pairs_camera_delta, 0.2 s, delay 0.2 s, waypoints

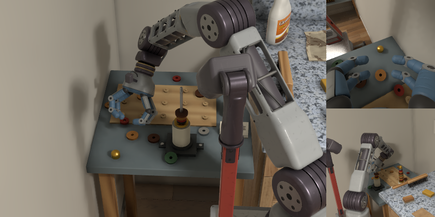R -105 41 1604, -31 95 -2, -89 -28 37, 47, tips 19 -31 131, 18 31 130, -18 32 130, -18 -32 130. Camera 1118, -2 -77 -64

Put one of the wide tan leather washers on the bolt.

position x=+1 y=+6 z=+4 rotation rx=-0.3 ry=-2.4 rz=-1.9 grip=+1 thumb thumb_x=+0 thumb_y=+0 thumb_z=+0 index index_x=+0 index_y=+0 index_z=+0 middle middle_x=+0 middle_y=+0 middle_z=+0 ring ring_x=+0 ring_y=+0 ring_z=+0
